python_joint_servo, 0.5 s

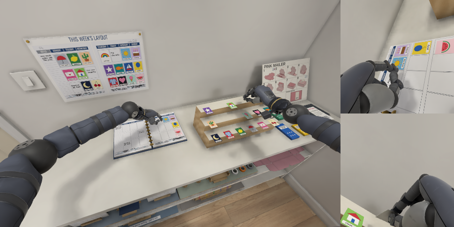R joints 19 78 -27 92 -72 0 150, 627 -480 212, 70 10 -70, 70 9 71, 0, tips 15 39 124, 17 49 125, 6 45 63, -10 41 57, -22 41 51. L joints 70 19 -84 70 65 -45 12, 654 4 49, 3 -2 -100, -75 67 -3, 0, tips 33 -78 94, 29 -110 122, 6 -41 64, -10 -37 59, -22 -38 54. Torso joints 667. Base. Head -9 42. Camera 133 -13 605, 73 -11 -67, -15 -99 0
right.servo_j([0.324, 1.357, -0.469, 1.608, -1.250, 0.007, 2.615])
right.gripper.move(0.000)
right.move_thumb(0.015, 0.039, 0.124)
right.move_index(0.017, 0.049, 0.125)
right.move_middle(0.006, 0.045, 0.063)
right.move_ring(-0.010, 0.041, 0.057)
right.move_little(-0.022, 0.041, 0.051)
left.servo_j([1.225, 0.334, -1.458, 1.215, 1.131, -0.785, 0.214])
left.gripper.move(0.000)
left.move_thumb(0.033, -0.078, 0.094)
left.move_index(0.029, -0.110, 0.122)
left.move_middle(0.006, -0.041, 0.064)
left.move_ring(-0.010, -0.037, 0.059)
left.move_little(-0.022, -0.038, 0.054)
torso.move(0.667)
base.move(0.000, 0.000, 0.000)
head.move(-0.155, 0.735)

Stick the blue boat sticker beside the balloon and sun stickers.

right.servo_j([0.780, 1.426, -1.019, 1.686, -0.803, -0.148, 2.276])
right.move_thumb(0.017, 0.051, 0.120)
right.move_index(0.019, 0.041, 0.121)
right.move_ring(-0.010, 0.043, 0.056)
right.move_little(-0.022, 0.042, 0.050)
left.move_thumb(0.032, -0.078, 0.095)
left.move_index(0.028, -0.110, 0.122)
left.move_little(-0.022, -0.038, 0.055)
